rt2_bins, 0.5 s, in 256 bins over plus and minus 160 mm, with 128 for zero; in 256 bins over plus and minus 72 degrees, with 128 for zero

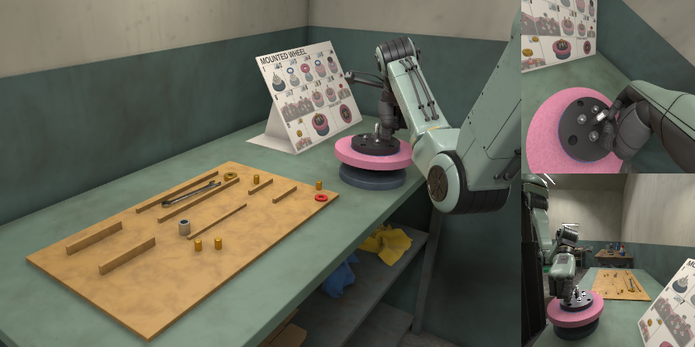R 594 -320 102, 2 -2 -100, 46 -89 3, 0, tips 22 42 129, 24 68 131, 8 52 85, -13 49 75. Base. Camera -116 556 493, 75 -52 -41, -57 -83 0

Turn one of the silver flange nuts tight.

0 127 128 128 128 128 112 255 128 131 127 129 125 127 128 128 127 128 128 127 128 128 128
